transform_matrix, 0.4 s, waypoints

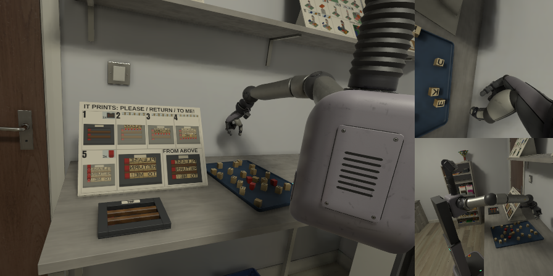R 491 -590 152, -15 -39 -91, 98 5 -18, 18, tips 13 18 104, 13 60 105, 5 37 63, -8 34 56. Base. Camera 74 439 379, 46 -86 -23, -86 -49 10
matrix: -0.116 0.982 -0.147 0.491 0.921 0.050 -0.387 -0.590 -0.373 -0.180 -0.910 0.152; gripper: 0.018; thumb: 0.013 0.018 0.104; index: 0.013 0.060 0.105; middle: 0.005 0.037 0.063; ring: -0.008 0.034 0.056
base: 0.000 0.000 0.000

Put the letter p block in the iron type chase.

matrix: -0.379 0.925 0.002 0.481 0.830 0.341 -0.440 -0.631 -0.408 -0.165 -0.898 0.140; index: 0.013 0.061 0.105
